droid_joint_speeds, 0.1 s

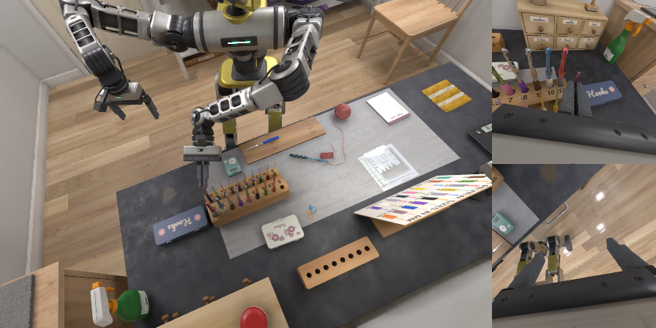R joints -7 112 19 123 -66 87 -143, 323 -336 254, 0 0 -100, 0 -100 0, 110. L joints 99 -10 -116 86 39 -79 115, 535 -107 167, 88 0 -48, 0 -100 1, 3. Torso joints 349. Base. Camera 822 113 835, -47 -12 -87, -6 99 -10

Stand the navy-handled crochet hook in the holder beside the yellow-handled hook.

[0.00, 0.00, 0.00, 0.00, 0.00, 0.00, 0.00, 0.00, -0.02, 0.03, -0.02, 0.03, -0.03, 0.01, 0.02, 1.00, 0.000, 0.000, 0.000, 0.00]
